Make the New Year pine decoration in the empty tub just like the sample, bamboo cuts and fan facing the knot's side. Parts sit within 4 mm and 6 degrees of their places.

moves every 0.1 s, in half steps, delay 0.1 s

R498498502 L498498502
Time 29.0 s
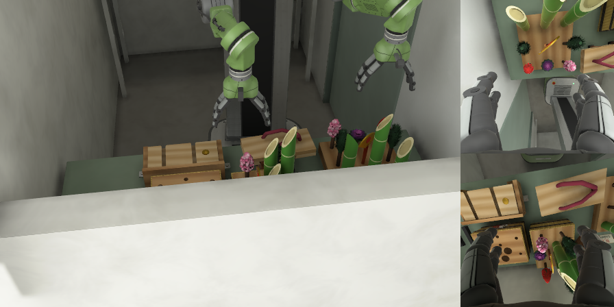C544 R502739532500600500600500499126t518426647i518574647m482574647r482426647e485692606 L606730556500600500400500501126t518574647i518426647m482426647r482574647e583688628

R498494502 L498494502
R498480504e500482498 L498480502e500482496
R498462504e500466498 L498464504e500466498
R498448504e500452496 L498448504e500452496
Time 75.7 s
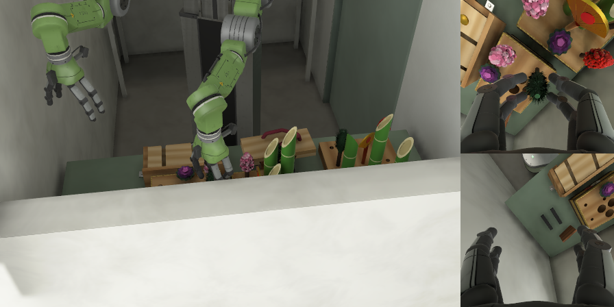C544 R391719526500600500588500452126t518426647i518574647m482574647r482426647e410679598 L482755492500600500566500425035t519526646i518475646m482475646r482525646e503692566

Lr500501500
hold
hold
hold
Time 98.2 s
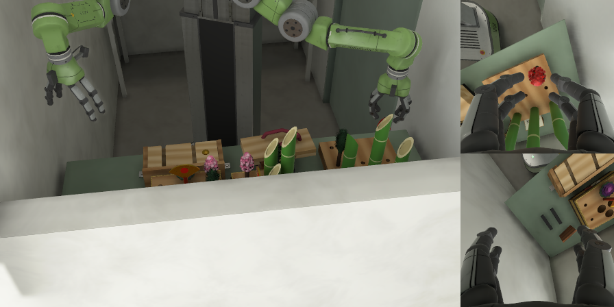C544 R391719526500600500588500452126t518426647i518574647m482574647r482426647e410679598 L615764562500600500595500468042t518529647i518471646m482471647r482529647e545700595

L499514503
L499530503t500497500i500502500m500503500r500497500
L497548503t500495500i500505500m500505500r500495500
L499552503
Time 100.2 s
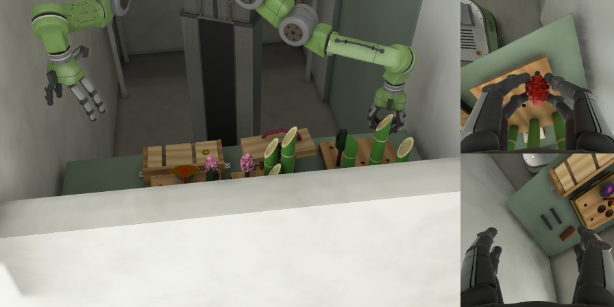C544 R391719526500600500588500452126t518426647i518574647m482574647r482426647e410679598 L615777562500600500595500468021t519518646i518481646m482482646r482518646e546704595

L499464503
L499450503
L498442501
L488432489500496500500
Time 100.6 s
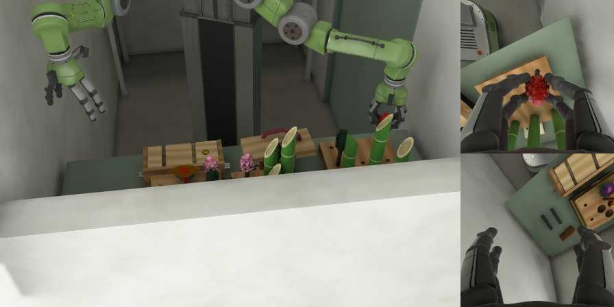C544 R391719526500600500588500452126t518426647i518574647m482574647r482426647e410679598 L615771562500600500595500468021t519518646i518481646m482482646r482518646e545702595

L475426474500494500500
L460422458501490502500
L450420447501486502500
L443422438499484503500
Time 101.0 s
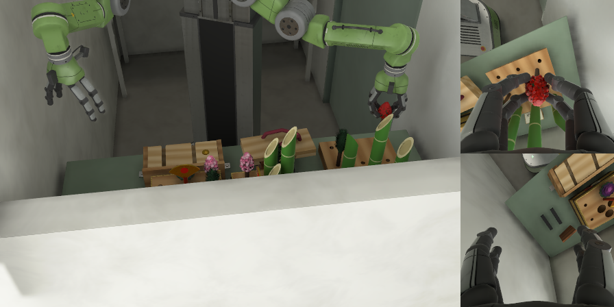C544 R391719526500600500588500452126t518426647i518574647m482574647r482426647e410679598 L610757557501600500596500472021t519518646i518481646m482482646r482518646e543698594

L438424438498482501500
L437426438501482502500
L433430439501482502500
L428434439499482503500
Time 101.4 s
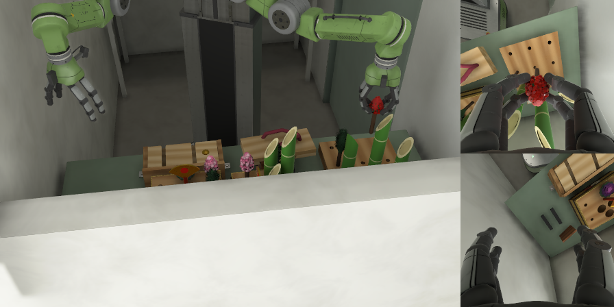C544 R391719526500600500588500452126t518426647i518574647m482574647r482426647e410679598 L598741544501600500599499484021t519518646i518481646m482482646r482518646e538691591

Re499498498 L421440441499482503500e480478483
L412446446501480502500e476484484
L405456450501480502500e473488488
L400462456501480502500e472490490
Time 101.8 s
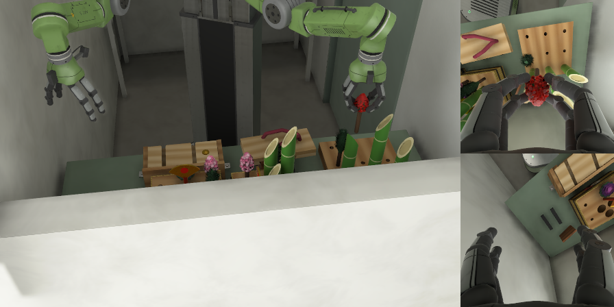C544 R391719526500600500588500452126t518426647i518574647m482574647r482426647e410679598 L583729532501600500600499497021t519518646i518481646m482482646r482518646e533686588

L397470459499480503500e470496493
L394474462499478503500e471496494
L391478465501478502500e471494494
L389482466501478502500e472494492
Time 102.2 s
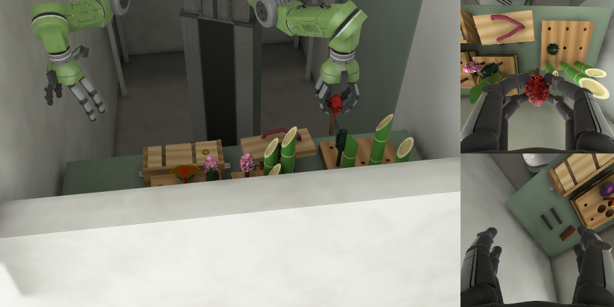C544 R391719526500600500588500452126t518426647i518574647m482574647r482426647e410678598 L562722523501600500599499511021t519518646i518481646m482482646r482518646e527684587

L389484468501478502500e472494490
L389486472499478503500e474494489
Re499508496 L387488475499478503500e472490492
L388494483501478502500e473492494
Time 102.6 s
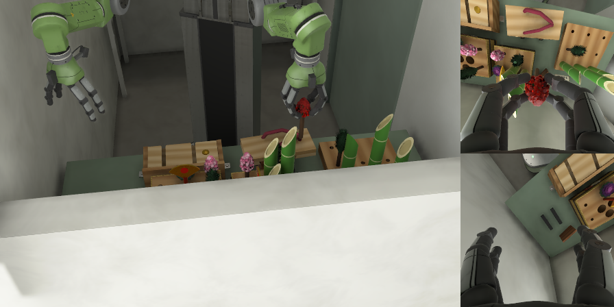C544 R391719526500600500588500452126t518426647i518574647m482574647r482426647e410678598 L540719516501600500596499527021t519518646i518481646m482482646r482518646e521683586

L390500489501476502500e473498494
L389504493499476503500e474504496
L387510495499474503500e474506496
L386516498501474502500e472506492
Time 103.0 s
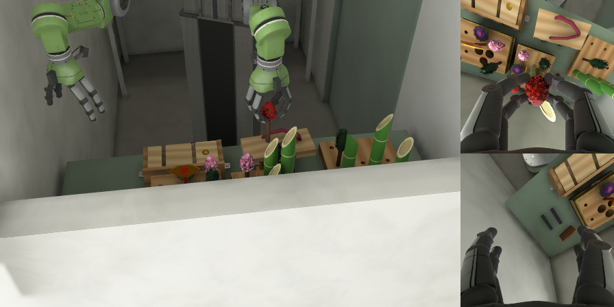C544 R391719526500600500588500452126t518426647i518574647m482574647r482426647e410679598 L517719512501600500591499542021t519518646i518481646m482482646r482518646e516682585

L386518498501474502500e472504490
L386520498500476500500e469504487
L389522499498476501500e468504485
Re499498498 L389526499499474503500e465508482
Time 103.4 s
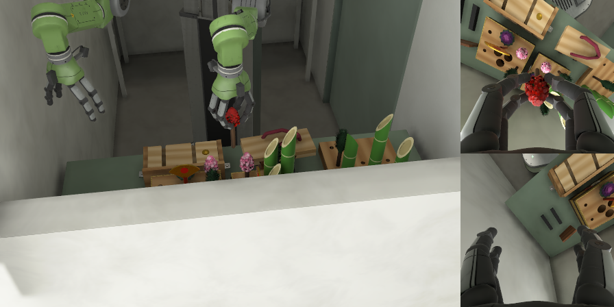C544 R391719526500600500588500452126t518426647i518574647m482574647r482426647e410679598 L493722512501600500581499558021t519518646i518481646m482482646r482518646e510683583

L389528499499474503500
L390528497499474503500
L392530496499474503500
L393534494499474503500
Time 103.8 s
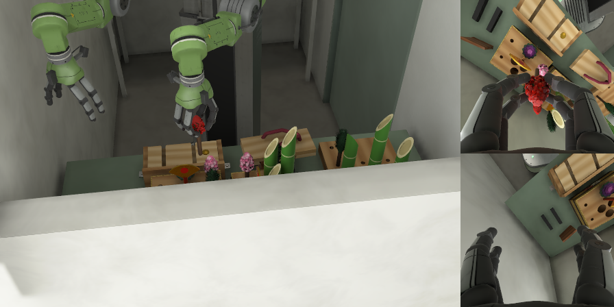C544 R391719526500600500588500452126t518426647i518574647m482574647r482426647e410679598 L470728511501600500569499572021t519518646i518481646m482482646r482518646e502684579

L396536491500476500500
L408538489499478503500
L427538487499482503500
L457538490499488503500
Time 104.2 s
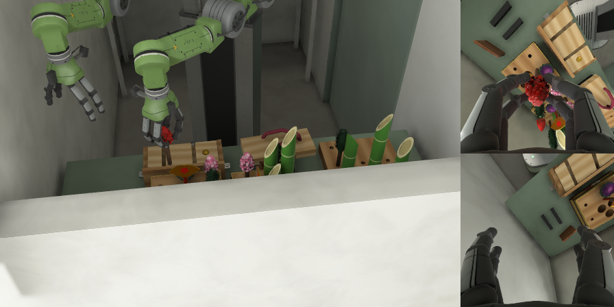C544 R391719526500600500588500452126t518426647i518574647m482574647r482426647e410679598 L451735509501600501557499582021t519518646i518481646m482482646r482518646e491683573

L479532494
L497526499
L502516499t499491497i501512496m501512496r501488496
L504510501i501512496m501512496r501488496
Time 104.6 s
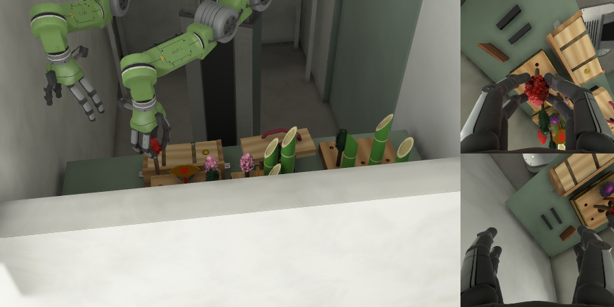C544 R390719526500600500588500452126t518426647i518574647m482574647r482426647e410679598 L442742507500600501551499586021t519518646i518481646m482482646r482518646e488684570

L503506501i501512496m501512496r501488496
Li501512496m501512496r501489496
Li501512496m501512496r501489496
Li501512496m501512496r501489496
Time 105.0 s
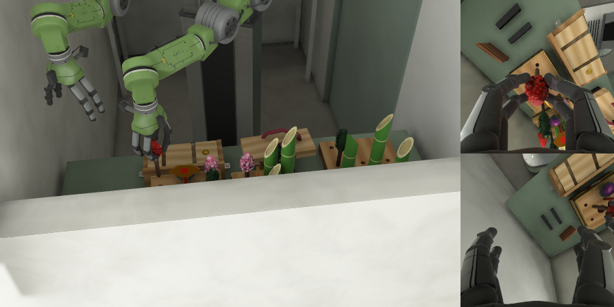C544 R391719526500600500588500452126t518426647i518574647m482574647r482426647e410679598 L443745507500600500551500586021t519518646i518481646m482482646r482518646e488685570

Li501512496m501512496r501489496
Li501512496m501512496r501489496
Li501512496m501512496r501489496
Li501512496m501512496r501489496
L503498501i501512496m501512496r501489496
Li501512496m501512496r501489496
Li501512496m501512496r501489496
Li501512496m501512496r501489496
Li501512496m501512496r501489496
L501510504i501512496m501512496r501489496
L499526504i501512496m501512496r501489496
L499536504i501512496m501512496r501489496
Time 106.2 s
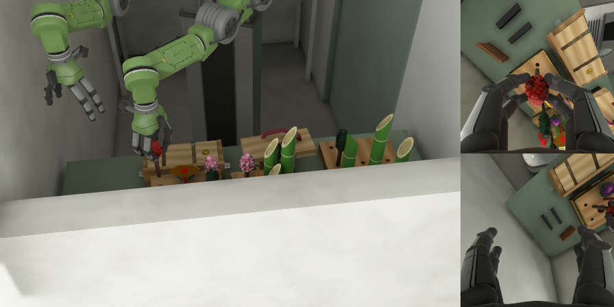C544 R391719526500600500588500452126t518426647i518574647m482574647r482426647e410679598 L443745507500600500551500586021t519518646i518481646m482482646r482518646e488686570

L499532504i501512496m501512496r501489496
L499526504i501512496m501512496r501489496
L501520504i501512496m501512496r501489496
L501516502i501512496m501512496r501489496
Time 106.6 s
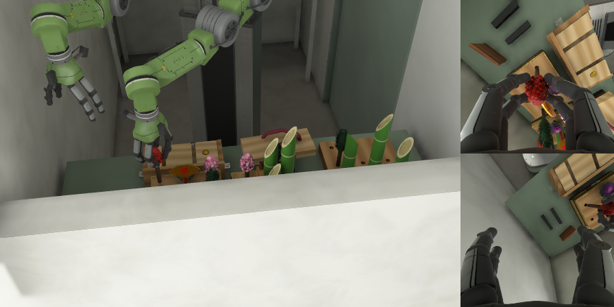C544 R391719526500600500588500452126t518426647i518574647m482574647r482426647e410679598 L443752508500600500551500586021t519518646i518481646m482482646r482518646e488688571

L501514502i501512496m501512496r501489496
L501514502i501512496m501512496r501489496
L501514502i501512496m501512496r501489496
L503512503i501512496m501512496r501489496
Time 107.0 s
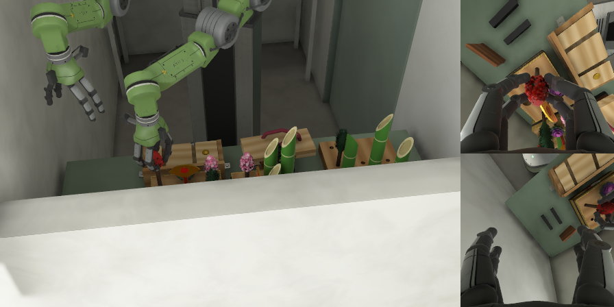C544 R391719526500600500588500452126t518426647i518574647m482574647r482426647e410679598 L442755508500600500551500586021t519518646i518481646m482482646r482518646e488689571

Li501512496m501512496r501489496
Li501512496m501512496r501489496
L501498502i501512496m501512496r501489496
Li501512496m501512496r501489496
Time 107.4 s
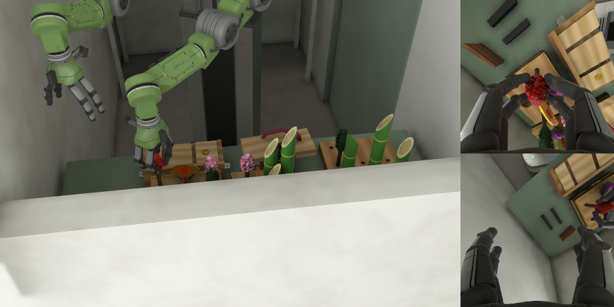C544 R391719526500600500588500452126t518426647i518574647m482574647r482426647e410679598 L443757508500600500551500586021t519518646i518481646m482482646r482518646e488690571

L501506502i501512496m501512496r501489496
L501520502i501512496m501512496r501489496
L503534501i501512496m501512496r501489496
L503542501i501512496m501512496r501489496
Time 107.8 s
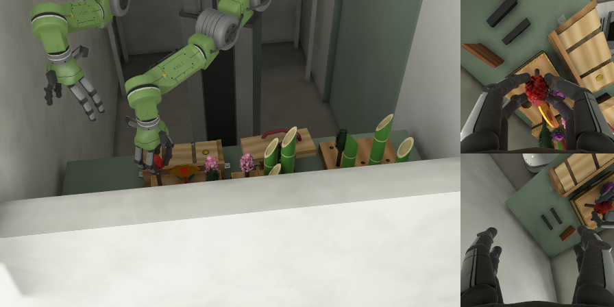C544 R391719526500600500588500452126t518426647i518574647m482574647r482426647e410679598 L442759508500600500551500586021t519518646i518481646m482482646r482518646e488691570

L503538501i501512496m501512496r502489496
L501530504i502512496m502512496r502489496
L501516502t500495498i501506498m501506498r501494498
L501506502t500501500i500501500m500501500r500499500
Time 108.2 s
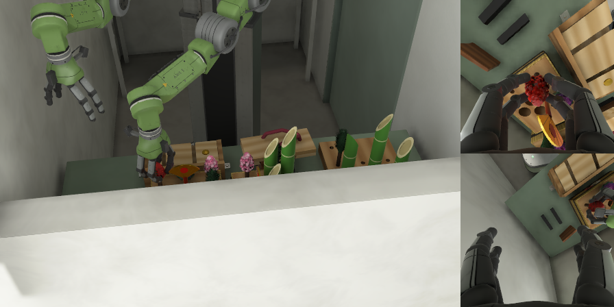C544 R391719526500600500588500452126t518426647i518574647m482574647r482426647e410679598 L443767508500600500551500586021t519518646i518481646m482482646r482518646e487693570

Li500499500m500499500r500501500
Lt500502500i500498500m500498500r500502500
Lt500502500i500498500m500498500r500502500
Lt500503500i500497500m500497500r500503500
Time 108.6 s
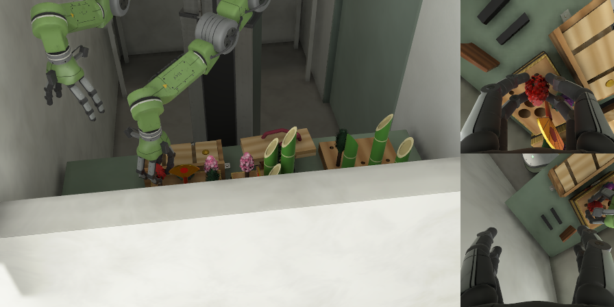C544 R391719527500600500588500452126t518426647i518574647m482574647r482426647e410679598 L442768508500600500551500586024t519520646i518480646m482480646r482520646e487693570

Lt500504500i500496500m500496500r500504500
hold
Li500499500
hold
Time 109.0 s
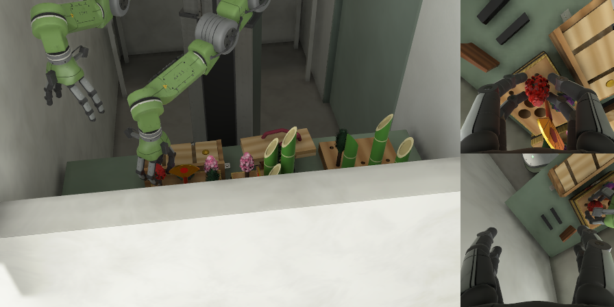C544 R391719526500600500588500452126t518426647i518574647m482574647r482426647e410679598 L442768508500600500551500586033t519524647i518476646m482476646r482524646e487693570

hold
Li500500501
hold
Li500499500
Lr500501500
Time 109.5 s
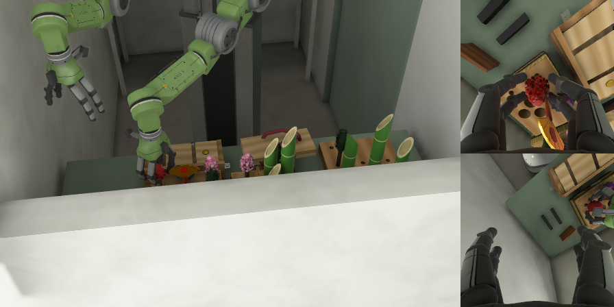C544 R391719526500600500588500452126t518426647i518574647m482574647r482426647e410679598 L442768508500600500551500586033t519525646i518476647m482476646r482524646e487693570

hold
hold
hold
L503482501t500503500i500497500m500496500r500503500
L503462501t500501500i500499500m500498500r500501500
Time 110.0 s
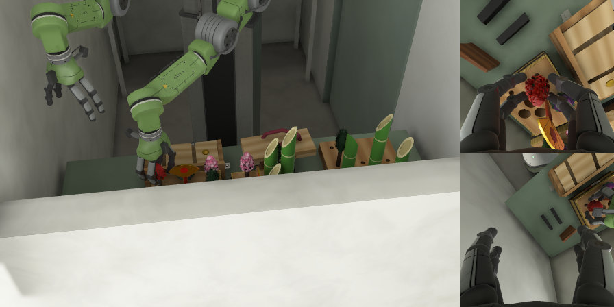C544 R391719526500600500588500452126t518426647i518574647m482574647r482426647e410679598 L442768508500600500551500586034t519525646i518475646m482476646r482525646e487693570

L501444502
L505436503
L519430500500496500500
L540430500500492500500
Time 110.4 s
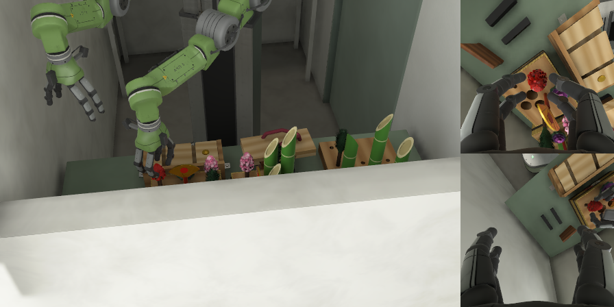C544 R391719526500600500588500452126t518426647i518574647m482574647r482426647e410679598 L443758508500600500551500586036t519526646i518474646m482473646r482526646e488690571

L566432498500490500500
L589436495502488499500
L603440495502484499500e543488510
L607444494501482497500e541490510
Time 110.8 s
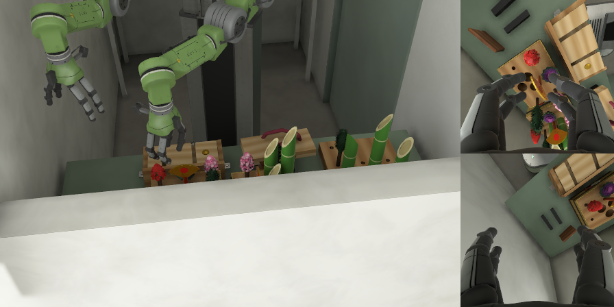C544 R390719526500600500588500452126t518426647i518574647m482574647r482426647e410679598 L455744507499600499546501589036t519526646i518474646m482473646r482526646e495687574

L607448494501482497500
L607448494501484497500
L608450496502484499500
L610448495502482499500e535482504
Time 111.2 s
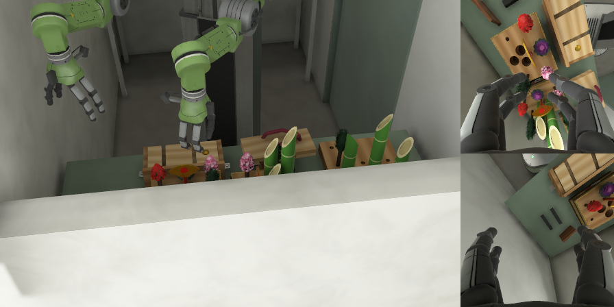C544 R391719526500600500588500453126t518426647i518574647m482574647r482426647e410679598 L473734505499600500536501593036t519526646i518474646m482473646r482526646e503684577

L610450495501482497500e533488498
L610452495499484498500e532490494
L610454497499484498500e531488492
L610454497502482499500e532484488
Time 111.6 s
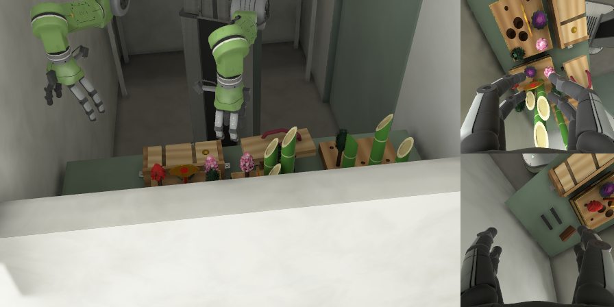C544 R391719526500600500588500452126t518426647i518574647m482574647r482426647e410679598 L496724504499600500524500597036t519526646i518474646m482473646r482526646e511681578

L611458501502482499500e531486486
L612462503499482498500
L611472507499482498500
L612478511501482497500
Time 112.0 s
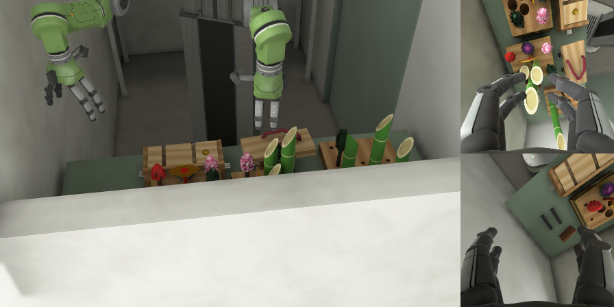C544 R391719526500600500588500452126t518426647i518574647m482574647r482426647e410679598 L518715503499600500512500599036t519526646i518474646m482473646r482526646e518678576

L612486517501480497500
L614494523499480498500
L614500529499480498500
L613502532499480498500
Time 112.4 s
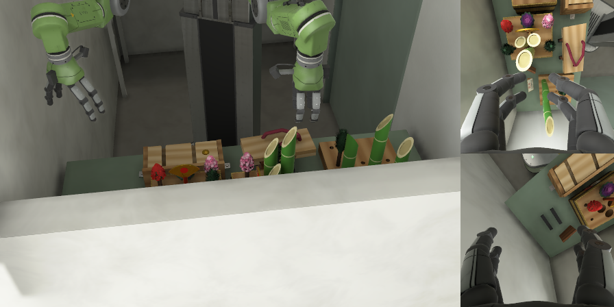C544 R391719526500600500588500452126t518426647i518574647m482574647r482426647e410679598 L545711506499600500497500600036t519526646i518474646m482473646r482526646e525675576

L611504534500480500500
L612506536500480500500
L610508537499480498500
L609512539499480498500
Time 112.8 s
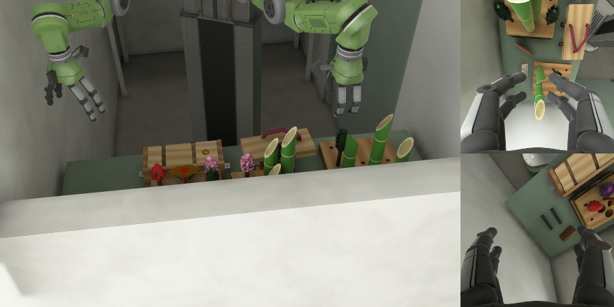C544 R391719526500600500588500452126t518426647i518574647m482574647r482426647e410679598 L568713512499600500483500598036t519526646i518474646m482473646r482526646e534675576

L609514539499480498500e547502498
Re499502498 L608518537499480498500e548490500
L606526536499478498500e552494498
L603536535501478497500e549504497
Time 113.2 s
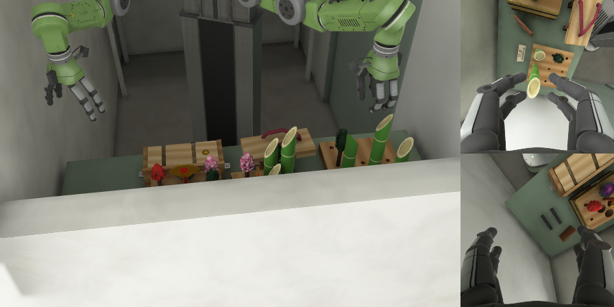C544 R391719526500600500588500452126t518426647i518574647m482574647r482426647e410679598 L591716520499600500469500595036t519526646i518474646m482473646r482526646e544675576

L594552527501476497500
L585566517499474496500
L566586504499472496500
L548596493499474496500
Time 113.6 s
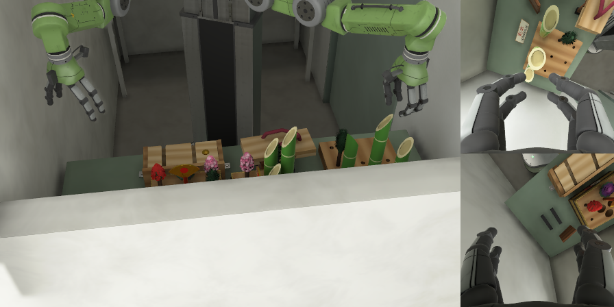C544 R391719526500600500588500452126t518426647i518574647m482574647r482426647e410679598 L611726525499600500453499588036t519526646i518474646m482473646r482526646e555677575

L529590487499478498500
L517572486499484498500
L506550492
L499532496497496497500
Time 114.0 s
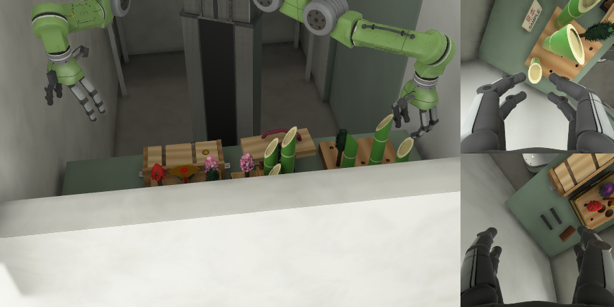C544 R391719526500600500588500452126t518426647i518574647m482574647r482426647e410679598 L620744523498600501439498579036t519526646i518474646m482473646r482526646e561681572

L498516501
L496508501
L496504501
hold
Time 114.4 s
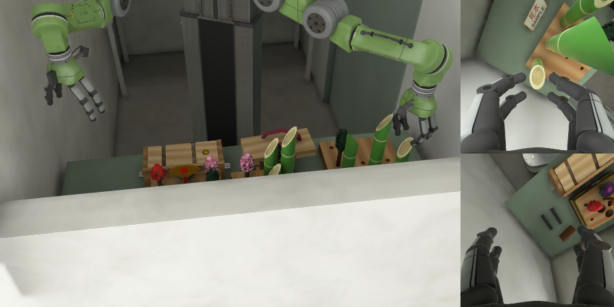C544 R391719526500600500588500452126t518426647i518574647m482574647r482426647e410679598 L620749523500600500438500578036t519526646i518474646m482473646r482526646e560684572

hold
L499498503
hold
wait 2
L497496503
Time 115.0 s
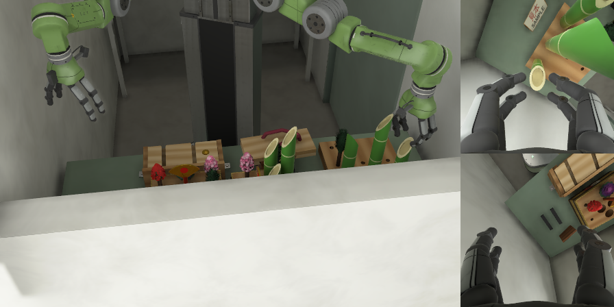C544 R391719526500600500588500452126t518426647i518574647m482574647r482426647e410679598 L620750522500600500438500578036t519526646i518474646m482473646r482526646e560684572

hold
L497498503
hold
hold
L499512503
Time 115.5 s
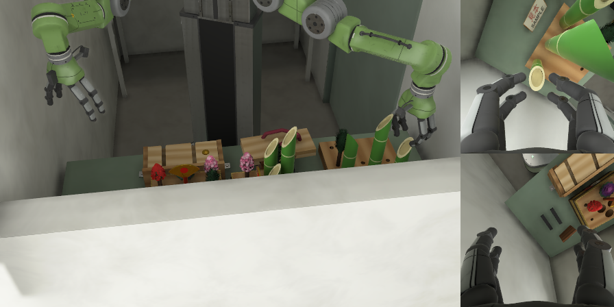C544 R391719526500600500588500452126t518426647i518574647m482574647r482426647e410679598 L619750522500600500438500578036t519526646i518474646m482473646r482526646e560684572

L497530503
L497548505
L499556503t500497500i500502500m500502500r500498500
L499560503t500495500i500504500m500505500r500496500
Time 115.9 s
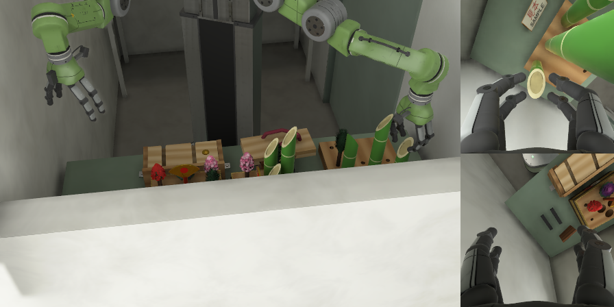C544 R391719526500600500588500452126t518426647i518574647m482574647r482426647e410679598 L619755523500600500438500578036t519526646i518474646m482473646r482526646e560686572

L499556503i500504500r500496500
L499544503t500497500i500504500m500505500r500496500
L499528503t500498499i500503499m500503499
L499512503t500494498i500509498m500508498r500492498
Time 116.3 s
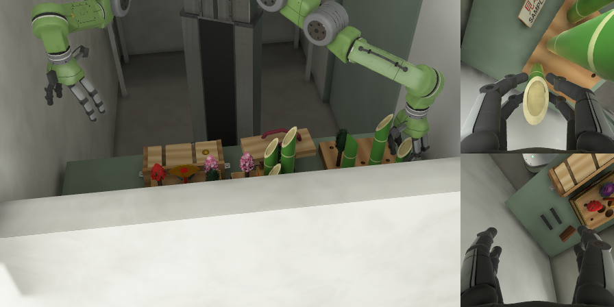C544 R391719526500600500588500452126t518426647i518574647m482574647r482426647e410679598 L619767523499600500438500578027t519521646i518478646m482478646r482522646e561689571

Lt500499500i500501500m500501500r500499500
Lt500496500i500506499m500506499r500494499
Lt500501501i500499501m500499501r500501501
L499498503t500497501i500503501m500503501r500497501
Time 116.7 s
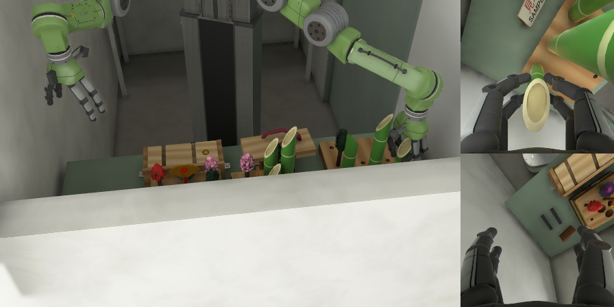C544 R391719526500600500588500452126t518426647i518574647m482574647r482426647e410679598 L619769523500600500438500578018t519517646i518483645m482483645r482517646e561689571

Lt500501501i500497501m500498501r500497501
hold
Li500498500r500498500
Lt499495498i500507498m500507498r500495498
Lt499490497i500514496m500513496r500490496
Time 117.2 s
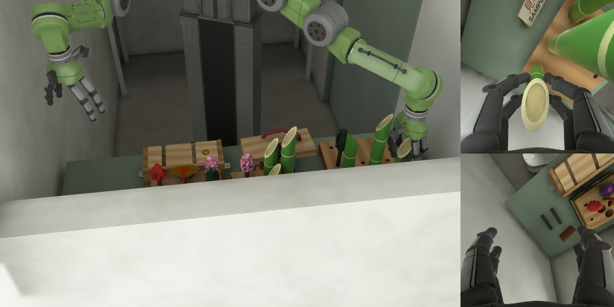C544 R391719526500600500588500452126t518426647i518574647m482574647r482426647e410679598 L619769523500600500438500578021t519518647i518481647m482482647r482515647e561689571

Lt500487495i500519493m500518493r500484493
Lt500491496i500514495m500513495r500487494
hold
hold
